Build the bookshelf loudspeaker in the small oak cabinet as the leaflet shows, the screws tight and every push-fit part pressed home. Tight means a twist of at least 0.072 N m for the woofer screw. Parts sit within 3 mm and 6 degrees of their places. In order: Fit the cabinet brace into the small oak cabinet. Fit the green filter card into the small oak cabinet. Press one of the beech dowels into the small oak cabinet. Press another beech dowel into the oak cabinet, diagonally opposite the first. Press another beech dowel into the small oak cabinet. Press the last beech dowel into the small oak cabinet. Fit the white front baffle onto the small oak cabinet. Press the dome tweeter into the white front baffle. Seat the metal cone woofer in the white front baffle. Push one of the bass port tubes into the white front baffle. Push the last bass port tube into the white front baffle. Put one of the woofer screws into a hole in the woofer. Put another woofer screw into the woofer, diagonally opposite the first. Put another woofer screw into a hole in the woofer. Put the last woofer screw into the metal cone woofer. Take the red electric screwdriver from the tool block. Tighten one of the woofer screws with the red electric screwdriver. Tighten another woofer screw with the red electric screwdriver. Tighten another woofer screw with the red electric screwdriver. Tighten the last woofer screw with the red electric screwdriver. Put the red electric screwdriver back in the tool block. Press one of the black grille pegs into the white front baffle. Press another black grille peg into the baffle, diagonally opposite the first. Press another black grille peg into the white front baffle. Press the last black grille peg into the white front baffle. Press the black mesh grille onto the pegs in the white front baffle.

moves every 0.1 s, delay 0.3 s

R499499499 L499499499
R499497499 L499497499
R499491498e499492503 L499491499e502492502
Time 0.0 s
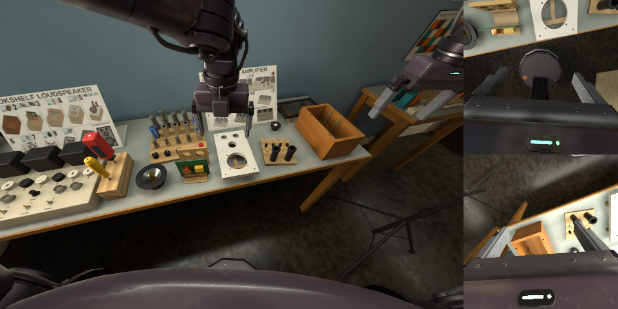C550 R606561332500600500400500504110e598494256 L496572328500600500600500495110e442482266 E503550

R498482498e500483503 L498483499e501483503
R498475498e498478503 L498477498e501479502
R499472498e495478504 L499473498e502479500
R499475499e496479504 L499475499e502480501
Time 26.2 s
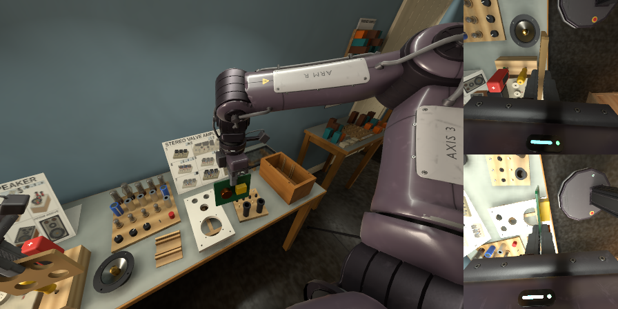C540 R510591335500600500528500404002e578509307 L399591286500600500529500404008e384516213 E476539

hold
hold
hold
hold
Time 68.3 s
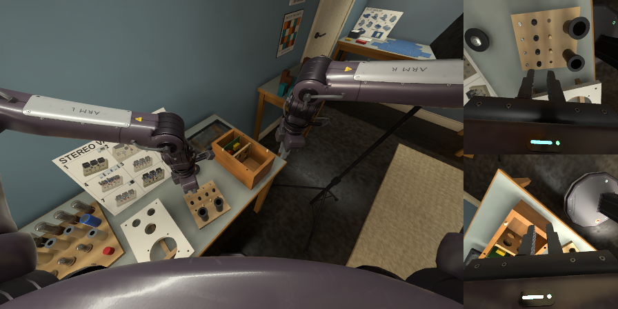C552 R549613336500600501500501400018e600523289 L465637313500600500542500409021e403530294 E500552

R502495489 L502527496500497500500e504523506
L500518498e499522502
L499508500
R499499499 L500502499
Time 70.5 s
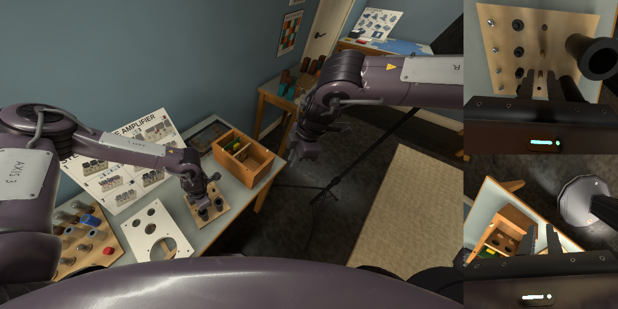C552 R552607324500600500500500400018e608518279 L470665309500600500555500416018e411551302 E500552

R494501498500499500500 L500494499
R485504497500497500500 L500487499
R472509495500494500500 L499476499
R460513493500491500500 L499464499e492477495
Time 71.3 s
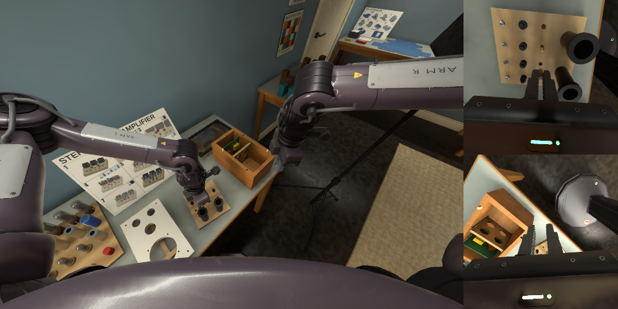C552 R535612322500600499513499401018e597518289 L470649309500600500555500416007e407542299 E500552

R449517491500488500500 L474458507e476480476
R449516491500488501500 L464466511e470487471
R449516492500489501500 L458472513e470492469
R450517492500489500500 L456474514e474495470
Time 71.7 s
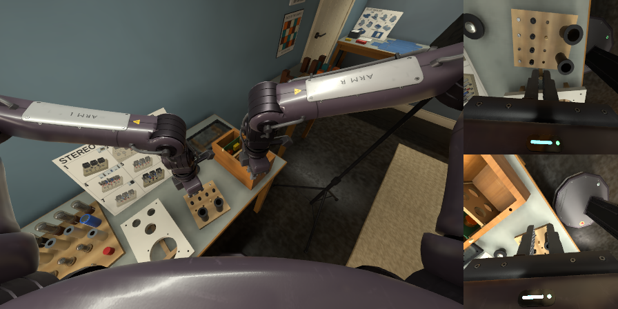C552 R515619319501600500528500404021e582519298 L466631311500600500555500416007e402533294 E500552

R453520492501489500500 L456475514e480491471
R456524493501489501500 L456475513e485490473
R465530494500491501500 L459475513e487494477
R476537496500494501500 L461477512e490497482
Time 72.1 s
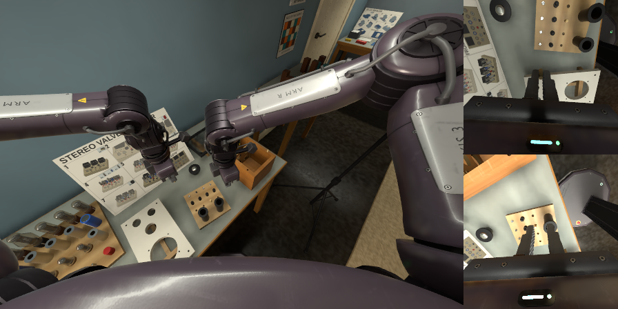C552 R493627316501600499544499410021e562523304 L447618317501600500555500416007e389529280 E500552

R486542497 L468481510e495493486
R495543498501499501500 L478486507e499492492
R501536499 L489492504e500496497
R502526499 L497496501e500499500
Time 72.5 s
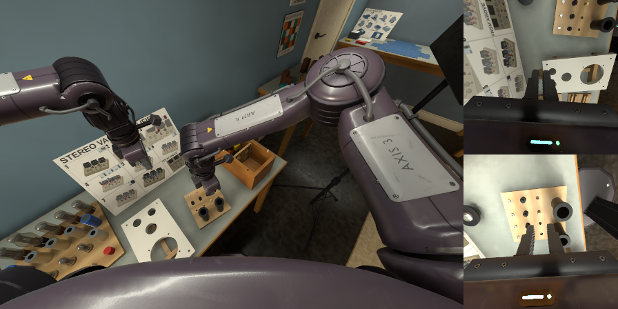C552 R479642314500600499555499416021e544532306 L429608323501600500555499416007e383527268 E500552

R502515499500500500500e497515501 Le501499502
Re500509501
R501500499 L501500498
hold
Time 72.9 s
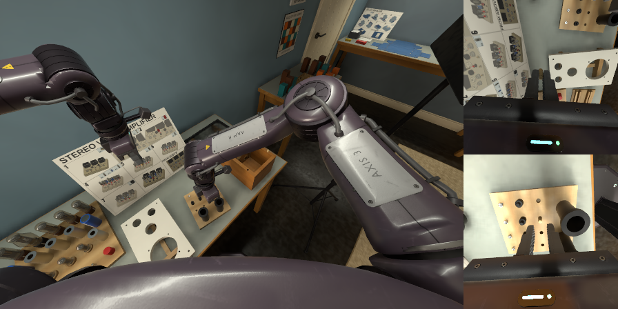C552 R478656314500600500555500417021e539542307 L424605325500600500555500416007e382525265 E500552

hold
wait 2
R502500500 L502499499
hold
L502499499
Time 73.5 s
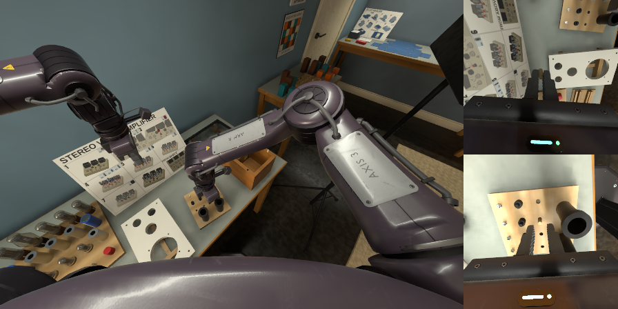C552 R478657314500600500555500417021e539545307 L424606324500600500555500416007e382525266 E500552

hold
hold
R501504499
R501509499
R501512500
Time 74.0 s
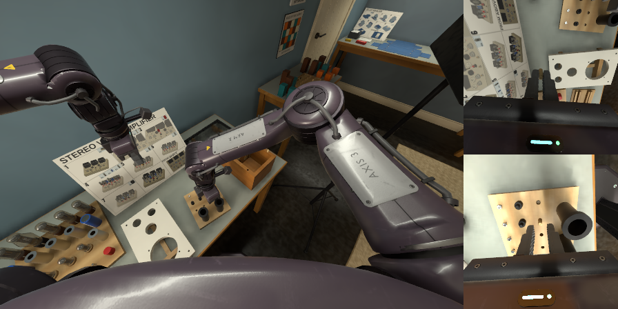C552 R479657314500600500555500417021e539545307 L425606325500600500555500416007e382524266 E500552

R501512500e499514501
R501510499e500515501
R501508499e500513500
R501504499
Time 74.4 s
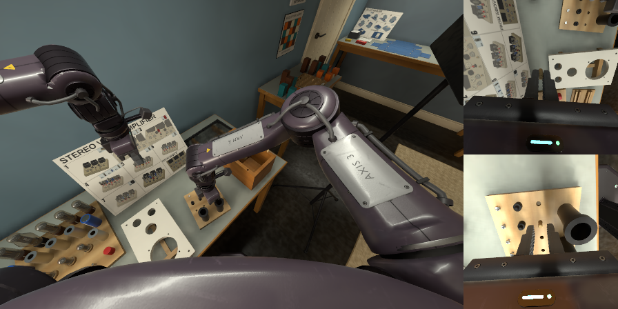C552 R478662314500600500555499417021e539549307 L425606325500600500555500416007e382525266 E500552

hold
L501499499
R501499499500500500479
hold
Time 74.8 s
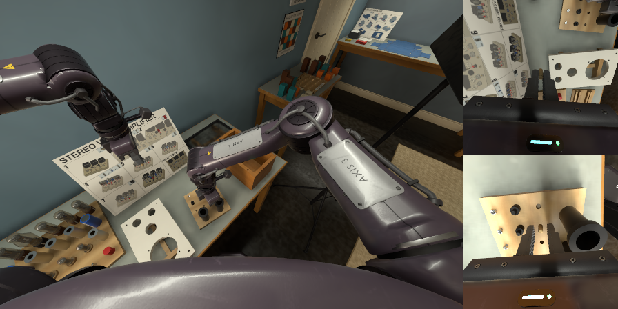C552 R478665314500600499555499417021e539552307 L425606325500600500555500416007e382524266 E500552

hold
hold
hold
hold
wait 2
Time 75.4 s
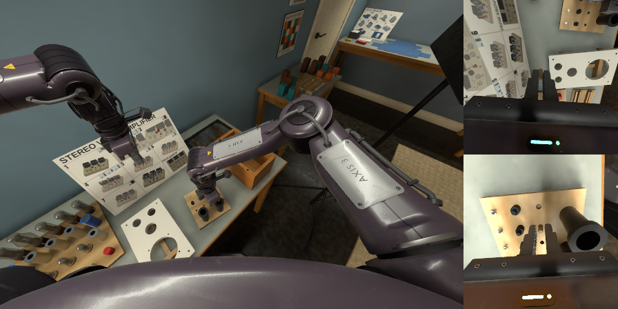C552 R479664314500600499555499417008e539552307 L425606325500600500555500416007e382524266 E500552

R501495499
R501488499
R501477499
R501465499
R501454499
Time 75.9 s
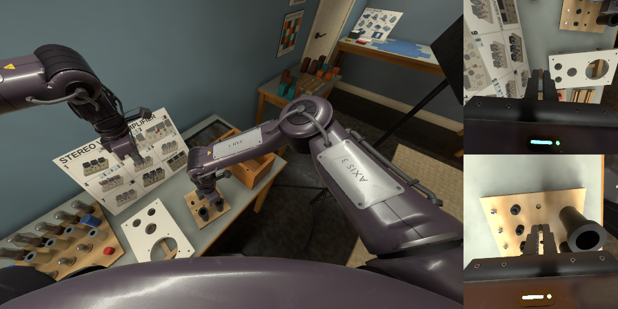C552 R478664314500600499555499417007e539551307 L425606325500600500555500416007e382524266 E500552

R501449499
R503447499500500500500e511468497 L506500499
R506447499e512467495 L515502500500502500500
R516451501 L528504503500505500500
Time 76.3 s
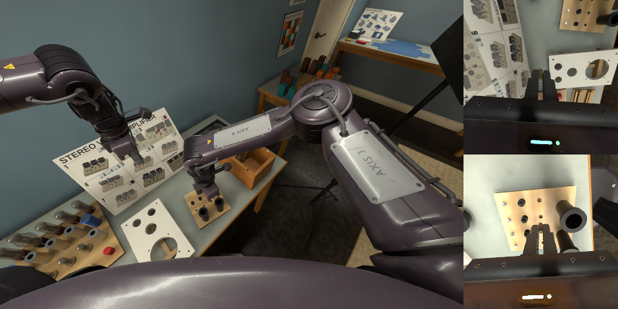C552 R478647314500600500555500417007e544540308 L425606325500600500555500416007e382524266 E500552

R530459502 L540506505500507500500
R542470504 L549508506501508500500e526490531
R550482504 L553509507501509500500e531491533
R553488504 L553509506500510500500e534494533
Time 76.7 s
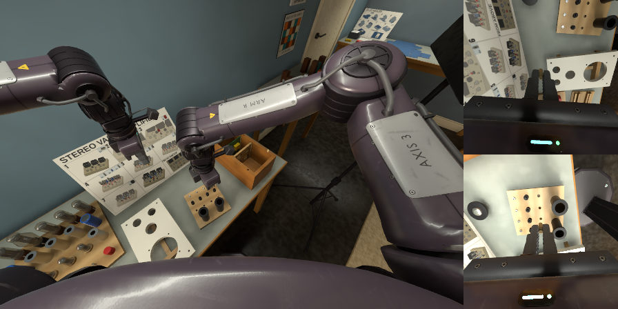C552 R482627315500600500555500417007e551529306 L431607326500600500552500414007e386523270 E500552

R552491504 L553509506500510499500e536498532
R552491504 L552509506500509499500e538500530
R552491504 L551510506500509499500e541502529
R553491504 L553510506501509499500e544503526
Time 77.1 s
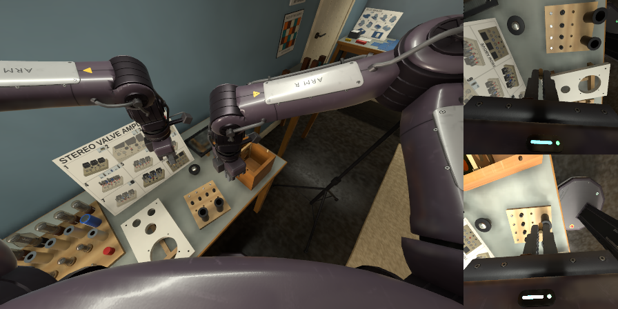C552 R501617317500600500555500417007e570523303 L452611329499600500539500408007e398519284 E500552

R553490504e537488473 L553509506501509500500
R553491504e534488471 L552509506501509500500
R553490504e534497472 L551509506500509500500
R552491504e532503473 L551510507500510499500
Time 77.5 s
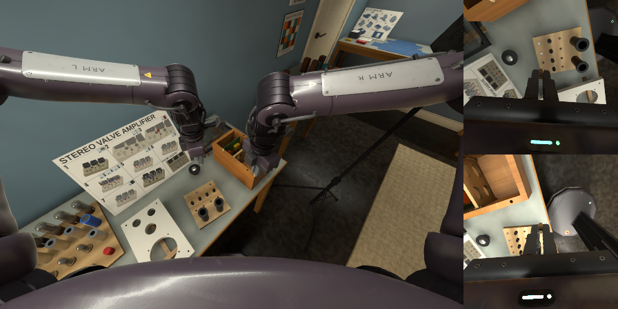C552 R524613319500600500555500417007e591521295 L475616332500600500526500403007e416519296 E500552

R552490505e529505473 L552510507501510499500
R550491505e525506474 L548512506501509500500
R547491504e521507476 L542517505500508500500
R539492503e515506482 L530520504501505499500
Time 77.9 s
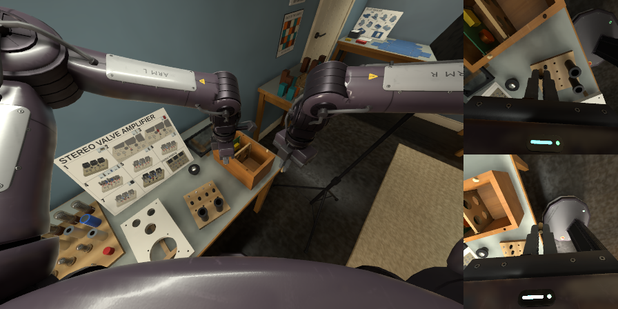C552 R550609322499600500555500417007e609519278 L501621336500600500510500400007e442523304 E500552

R527494502 L513520501501502499500
R515496500 L501514500
L497506500
hold
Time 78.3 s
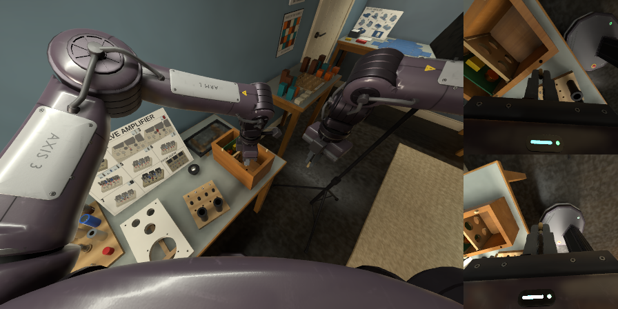C552 R568606324499600500555500417007e616522270 L516627338500600500500500400007e454528305 E500552

hold
hold
hold
hold
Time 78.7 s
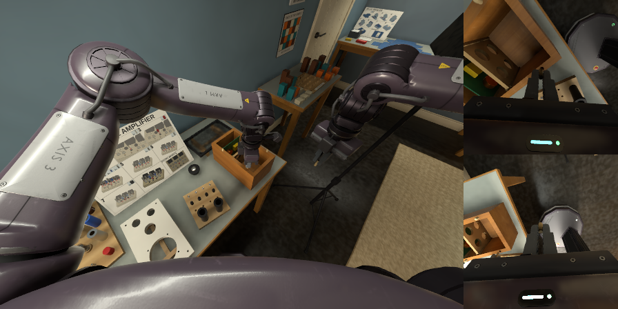C552 R572605324500600500555500417007e618522268 L517632338500600500500500400007e456531306 E500552

R497499499 L497499499
hold
hold
hold
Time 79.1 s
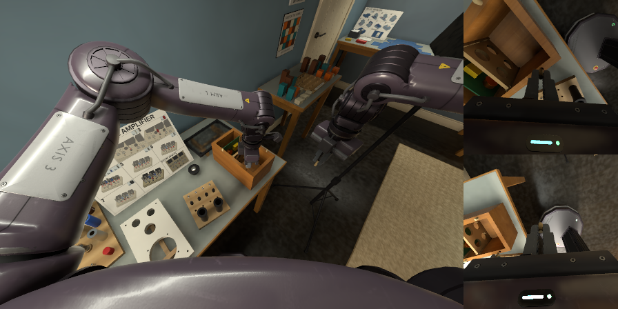C552 R572605324500600500555500417007e617522268 L517632338500600500500500400007e456530306 E500552

L499499498
R499499499
L498501498
L498504497
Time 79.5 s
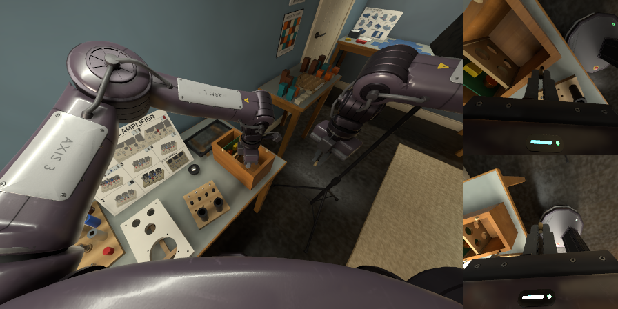C552 R572605324500600500555500417007e618522268 L517632338500600500500500400007e456530306 E500552

L498506497
L499505498
L499505499
L499505499
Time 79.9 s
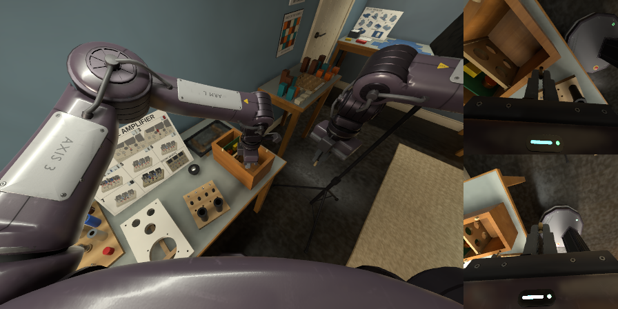C552 R572605324500600500555500417007e617522268 L517632338500600500500500400007e456531306 E500552

L499505499
L499505499
L499505499
L499505499
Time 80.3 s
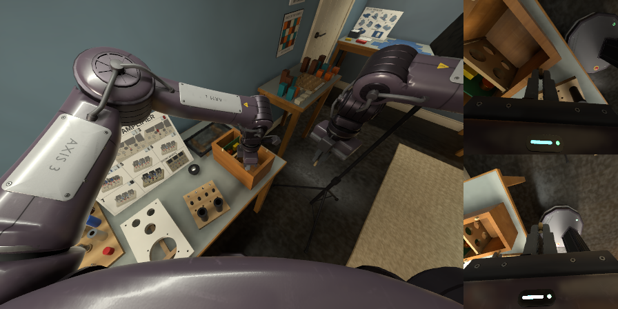C552 R572605324500600500555500417007e617522268 L517635338500600500500500400007e456532306 E500552

L499505499
L499504499
L499502499
hold
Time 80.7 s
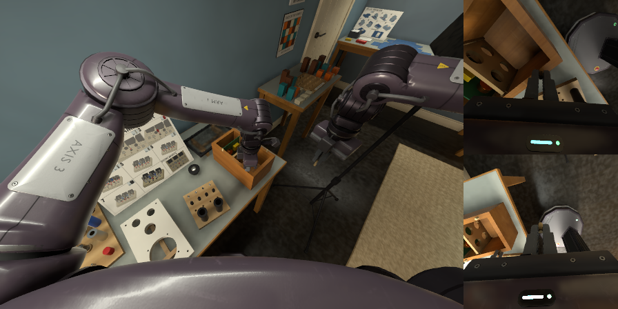C552 R572605324500600500555500417007e617522268 L517638338500600500500500400007e457534307 E500552

hold
L498499499500500500511
hold
hold
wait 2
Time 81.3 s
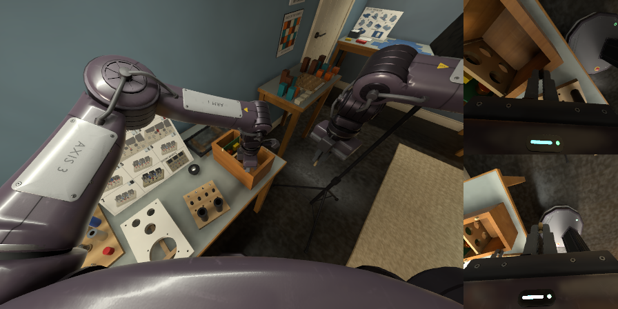C552 R572605324500600500555500417007e617522268 L517639338500600500500500400007e457535307 E500552

hold
L499498498
L499492498
L498483499
L492474498
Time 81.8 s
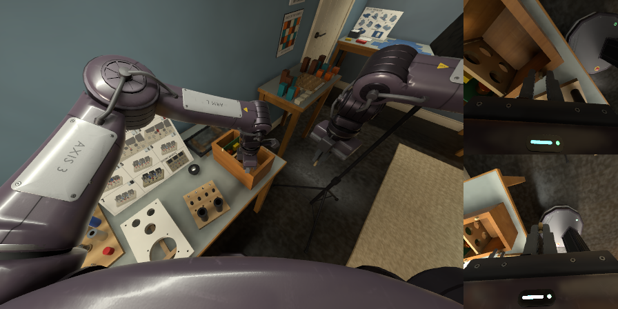C552 R572605324500600500555500417007e617522268 L517639338500600500500500400018e457535307 E500552

L483469495
L469473492e471479496
L458481490e463482495
L454485490e459487494
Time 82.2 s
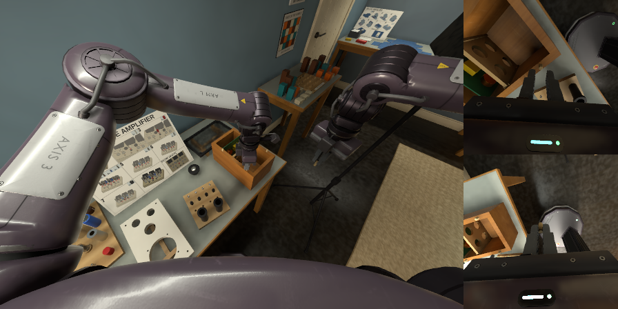C552 R572605324500600500555500417007e617522268 L514630337500600500500500400018e454531306 E500552

L454485490e459488491
L454484490e460486487
L454484489
L454485489
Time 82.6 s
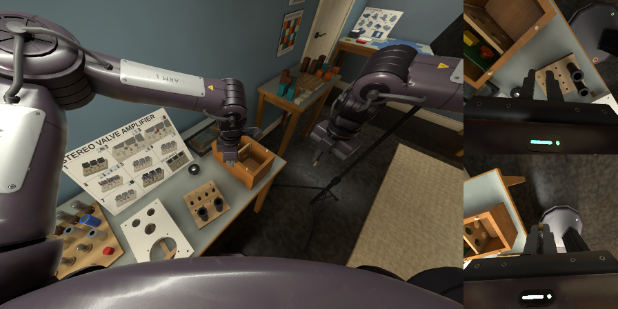C552 R572605324500600500555500417007e618522268 L497622334500600500500500400018e437523304 E500552

L454485490
L453485490
L453485490e466494475
L457486490e470495475
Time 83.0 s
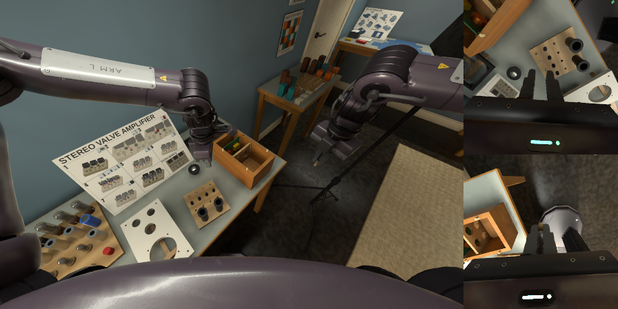C552 R572605324500600500555500417007e618522268 L475614329500600500500500400018e414517294 E500552

L461487490e473498477
L471490493
L481493496
L491497497
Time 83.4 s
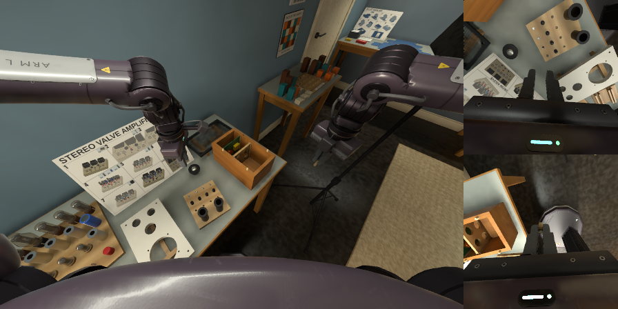C552 R572605324500600500555500417007e618522268 L458609326501600500500500400018e402515285 E500552

hold
hold
L500499499
hold
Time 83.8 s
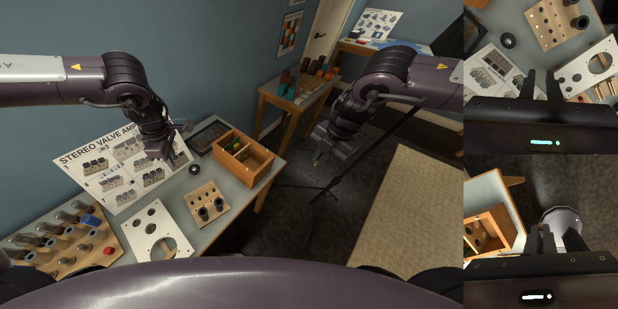C552 R572605324500600500555500417007e618522268 L451607324500600500500500400018e396515279 E500552

B499499506
B498497516
B497496527
B496494538
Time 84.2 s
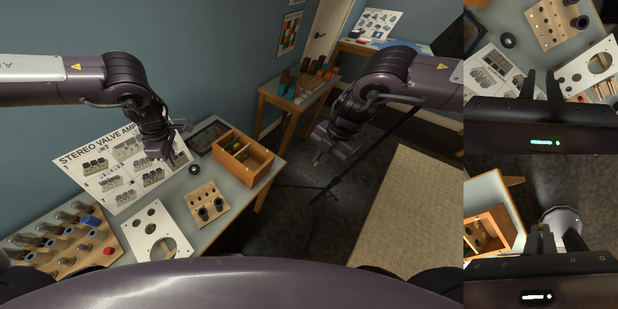C552 R572605324500600500555500417007e618522268 L451607324500600500500500400018e396515280 E500552

B495492548
B494491556
B493490563
B492488569
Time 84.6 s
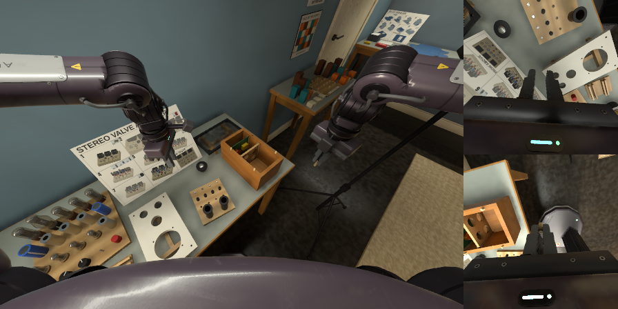C552 R572605324500600500555500417007e619522266 L451607324500600500500500400018e396515282 E500552

B492487574
B492487576
B492487577
B492487577
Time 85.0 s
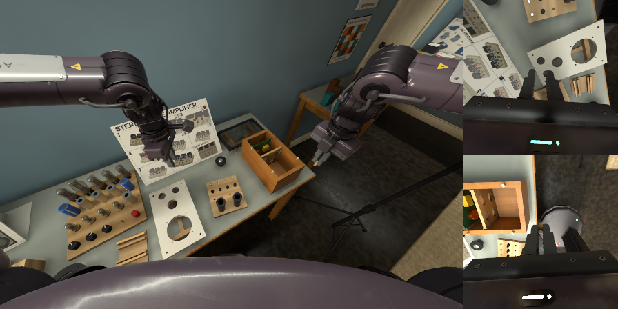C552 R572605324500600500555500417007e619522265 L451607324500600500500500400018e397515283 E500552

B492488574
B493489570
B493489564
B494490557
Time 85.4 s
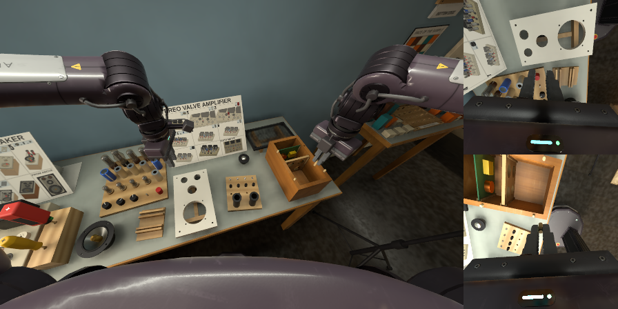C552 R572605324500600500555500417007e619522265 L451607325500600500500500400018e397515283 E500552

B495492549
B496494539
B496495529
B498497518
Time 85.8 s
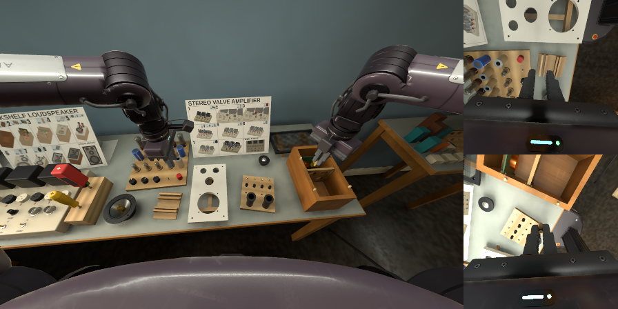C552 R572605324500600500555500417007e618522269 L451607325500600500500500400018e396515280 E500552

B499499507
hold
hold
hold
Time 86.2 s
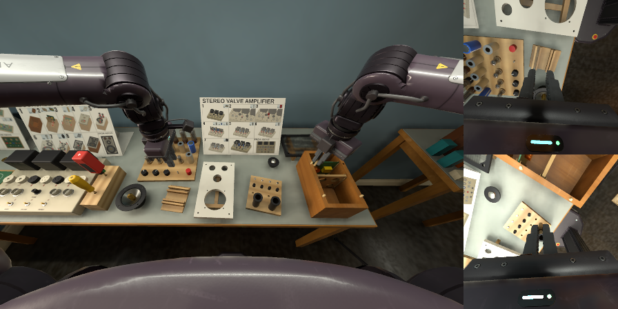C552 R572605324500600500555500417007e618522268 L451607325500600500500500400018e396515280 E500552

hold
R507502502500503500500
R517506506500506500500
R529510511500509500500
R538513515500512500500
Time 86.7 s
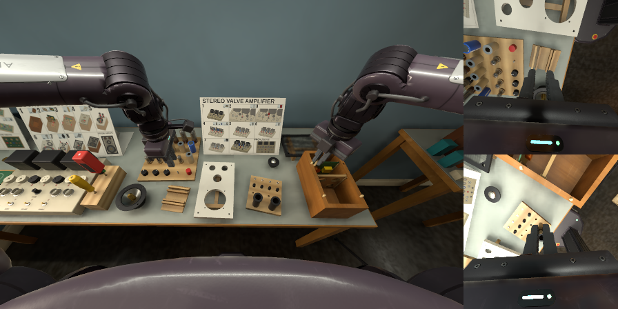C552 R572605324500600500555500417007e618522268 L451607325500600500500500400018e396515279 E500552

R543516517501514500500
R545516517501515499500e501507503
R546516518500515499500e498503506
R545515519501514499500
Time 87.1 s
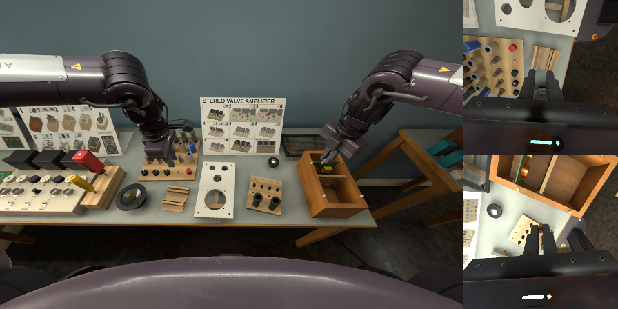C552 R584610329500600499544499410007e620526267 L451607325500600500500500400018e396515280 E500552

R544516518501515499500
R543516518501515500500
R539520516501513500500e494514518
R532524513500510499500e494519518
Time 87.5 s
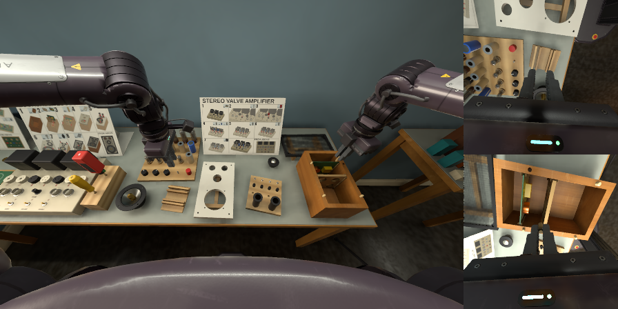C552 R604617338500600499522500403007e621529268 L451607325500600500500500400018e395515279 E500552

R518523507500506499500e496518513
R505518502
R500509499
R498501499501500500500
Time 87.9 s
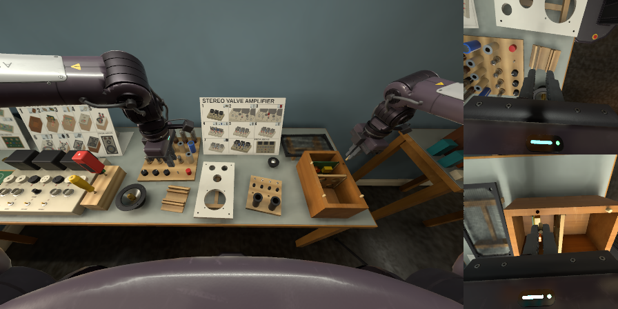C552 R622627345500600499503499400007e619535274 L451607324500600500500500400018e395515279 E500552

hold
hold
hold
R499501498
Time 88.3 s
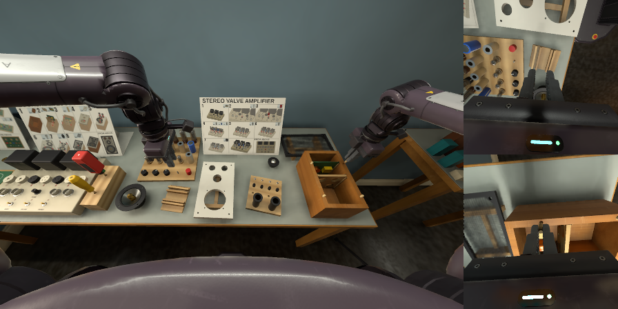C552 R623632346500600500501500400007e619538275 L451607324500600500500500400018e395515279 E500552

R498503498
R498504498
R498504498
R499504499
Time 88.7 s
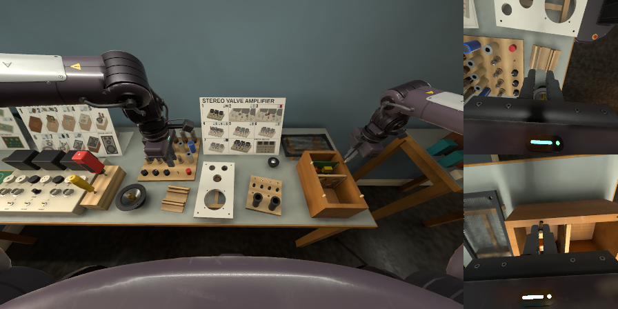C552 R623632346500600500501500400007e619538275 L451607324500600500500500400018e395515279 E500552

R499504499
R498504499
R498503499
R499503499e499506503
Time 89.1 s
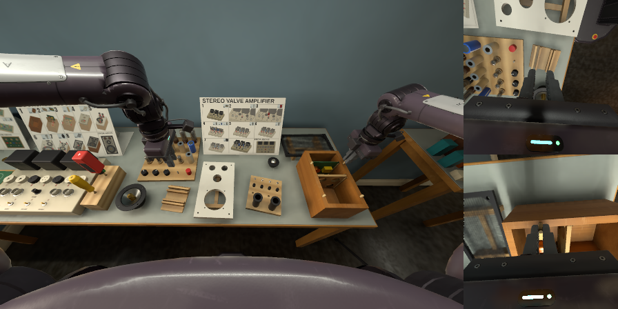C552 R623634346500600500501500400007e619539275 L451607324500600500500500400018e395515279 E500552

R499504499e499510504
R499504499e499507503
R499504499e497503505
R498504499
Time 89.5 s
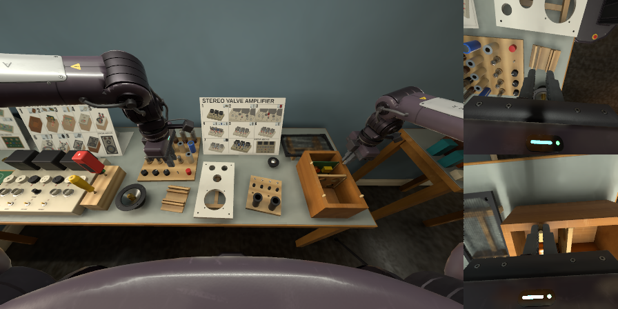C552 R623636346500600500501500400007e619541276 L451607324500600500500500400018e395515279 E500552

R498503499
R499499499
hold
hold
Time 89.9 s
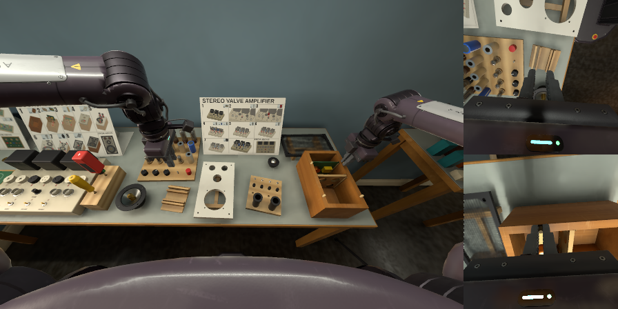C552 R623639346500600500501500400007e619543276 L451607324500600500500500400018e395515279 E500552

hold
hold
hold
R498499499500500500511
